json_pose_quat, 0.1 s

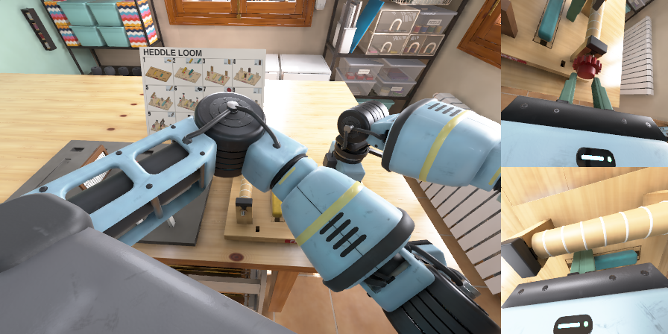R 558 -25 36, 0 0 -100, -94 -35 0, 0. L 417 -121 78, 75 -1 -66, 32 -87 38, 29. Base. Head 24 45. Camera 141 32 473, 65 29 -70, 40 -91 0
{"right": {"position": [0.558, -0.025, 0.036], "rotation": [0.001, 0.822, -0.570, 0.000], "gripper": 0.000}, "left": {"position": [0.417, -0.121, 0.078], "rotation": [0.110, 0.880, 0.234, 0.399], "gripper": 0.029}, "base": [0.000, 0.000, 0.000], "head": [0.416, 0.784]}

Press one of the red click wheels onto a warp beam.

{"right": {"position": [0.558, -0.025, 0.018], "rotation": [0.004, 0.822, -0.569, -0.003]}, "left": {"position": [0.421, -0.120, 0.077], "rotation": [0.110, 0.880, 0.234, 0.398], "gripper": 0.000}}
